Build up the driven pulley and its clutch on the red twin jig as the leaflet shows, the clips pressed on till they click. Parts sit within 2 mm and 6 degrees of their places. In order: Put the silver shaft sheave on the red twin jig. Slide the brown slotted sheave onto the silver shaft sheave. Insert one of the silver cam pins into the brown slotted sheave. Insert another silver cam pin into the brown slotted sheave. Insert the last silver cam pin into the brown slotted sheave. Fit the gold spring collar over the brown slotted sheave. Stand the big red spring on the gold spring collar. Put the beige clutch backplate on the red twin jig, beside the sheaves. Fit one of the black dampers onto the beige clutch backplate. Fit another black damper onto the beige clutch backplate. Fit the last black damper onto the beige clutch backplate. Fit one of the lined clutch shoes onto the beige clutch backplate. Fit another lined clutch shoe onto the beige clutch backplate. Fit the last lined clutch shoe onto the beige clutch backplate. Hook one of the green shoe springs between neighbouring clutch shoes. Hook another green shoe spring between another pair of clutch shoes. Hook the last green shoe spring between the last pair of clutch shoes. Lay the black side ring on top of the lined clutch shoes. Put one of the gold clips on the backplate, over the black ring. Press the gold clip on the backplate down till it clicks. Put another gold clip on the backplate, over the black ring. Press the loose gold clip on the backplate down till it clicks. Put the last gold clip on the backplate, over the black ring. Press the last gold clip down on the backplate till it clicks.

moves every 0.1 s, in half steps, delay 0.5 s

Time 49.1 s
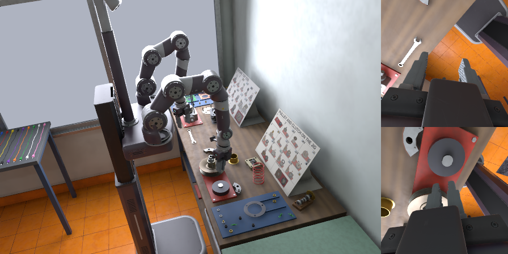C532 R510763562494600499428495431015e504637561 L462742653500600499426500432058e471615655

R501520401462494442500
R492522402457498446500
R481524405452502449500
R471526411446504454500
R463528417443508459500
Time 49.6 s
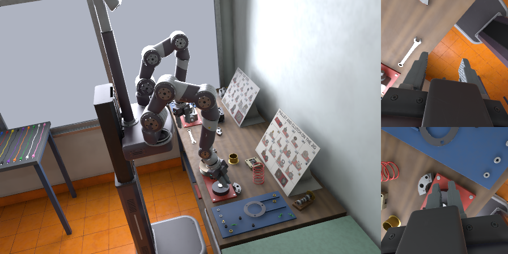C532 R516767536547588491441524423015e497648540 L461742653500600499426500432058e471615655

R459532430448510469500
R465534455462508479500
R475534477477506487500
R486532492489504495500
R494526500
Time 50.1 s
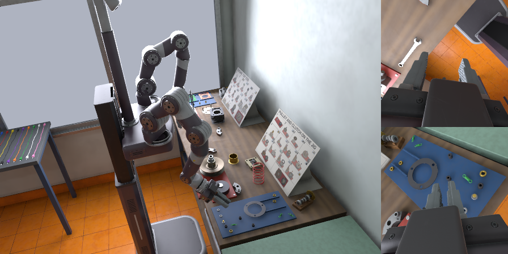C532 R512774511578548461450511414015e484681523 L462742653500600500426500432058e471615655

R498514501
hold
hold
hold
hold
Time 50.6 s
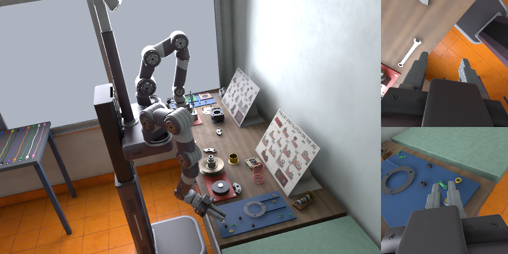C532 R507783505581531450447501415015e475700521 L461742653500600500426500432058e471615655

R498498501
hold
R498498501
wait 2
R499504502
R499508502498502499500
hold
R499500502500500500500
hold
